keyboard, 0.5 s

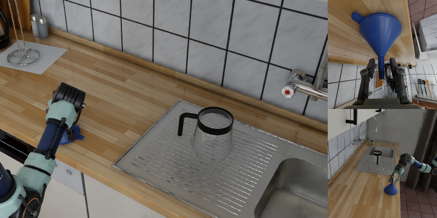R -315 791 1004, -35 68 64, -88 0 -47, 39. Base. Camera 886, 2 61 79, 100 -3 0

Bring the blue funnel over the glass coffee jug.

> w1 x39
